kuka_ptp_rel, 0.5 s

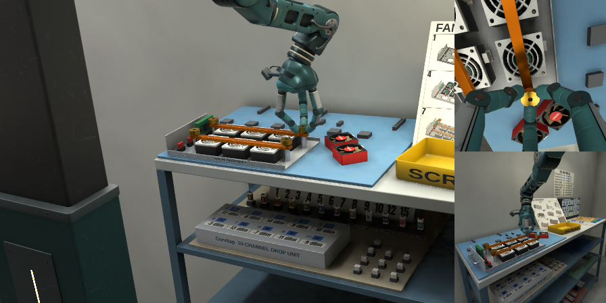R joints 17 55 16 14 -105 22, 547 -121 949, 4 -3 -100, 76 -65 5, 19, tips 0 -18 152, 15 9 152, -16 9 152. Torso joints 834. Base. Camera -742 -812 1444, 76 54 -35, 54 -83 -11

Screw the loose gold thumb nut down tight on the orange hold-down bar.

PTP_REL {A1 4.37, A2 -17.87, A3 36.65, A4 21.38, A5 5.57, A6 52.27}
GRIP(4.2)
